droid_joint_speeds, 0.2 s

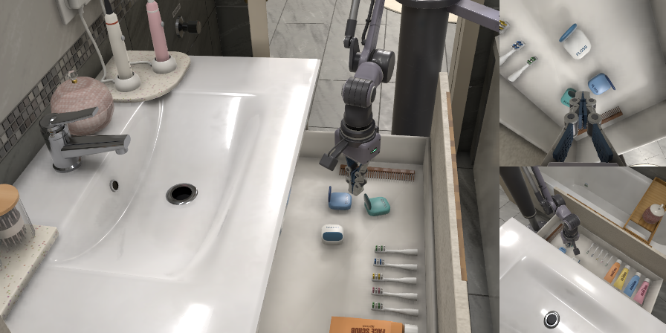R joints -31 66 148 -1 93 21, 451 267 78, -4 -4 -100, 17 -98 3, 0. Camera 1051 926 875, -37 -68 -64, -84 54 -9

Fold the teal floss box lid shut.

[-0.08, 0.17, 0.22, 0.00, 0.00, 0.08, 1.00]
